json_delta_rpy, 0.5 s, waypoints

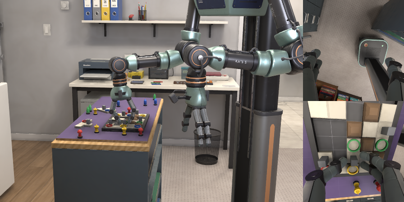R 400 -211 48, -9 7 -99, -95 29 11, 25, tips 0 -21 146, 12 20 147, -12 21 147. L 302 301 128, 0 0 -100, 0 -100 0, 126, tips 0 75 145, 12 -74 147, -12 -74 147. Base. Camera 748 1300 464, -29 -93 -21, -96 30 1

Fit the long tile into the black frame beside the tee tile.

{"right": {"position": {"x": 3.5, "y": -1.9, "z": 18.9}, "grip": 0.21, "thumb": {"thumb_x": 0.0, "thumb_y": -0.7, "thumb_z": 0.0}, "middle": {"middle_x": 0.0, "middle_y": 0.5, "middle_z": 0.0}}, "left": {"position": {"x": -0.3, "y": -0.5, "z": 0.2}, "rotation": {"roll": 0.1, "pitch": 0.0, "yaw": 0.0}}, "base": {"forward": 0.2, "left": 0.1, "turn_left": 0.0}}
